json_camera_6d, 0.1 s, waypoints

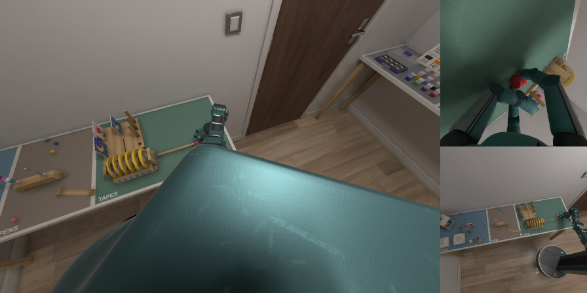R -123 -23 843, -69 56 45, -62 -15 -77, 31, tips 0 29 106, 19 11 154, -18 10 153. Base. Head -72 61. Camera 740, 0 -48 -88
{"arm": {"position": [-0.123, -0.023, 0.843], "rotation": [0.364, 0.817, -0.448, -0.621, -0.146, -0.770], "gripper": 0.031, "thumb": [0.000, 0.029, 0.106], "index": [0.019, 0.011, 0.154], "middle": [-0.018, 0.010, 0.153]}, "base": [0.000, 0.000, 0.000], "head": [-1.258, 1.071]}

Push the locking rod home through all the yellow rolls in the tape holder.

{"arm": {"position": [-0.109, -0.035, 0.823], "rotation": [0.362, 0.818, -0.446, -0.617, -0.148, -0.773], "gripper": 0.017, "thumb": [0.000, 0.029, 0.106], "index": [0.007, 0.004, 0.149], "middle": [-0.006, 0.003, 0.148]}, "base": [0.000, 0.000, -0.001], "head": [-1.257, 1.071]}
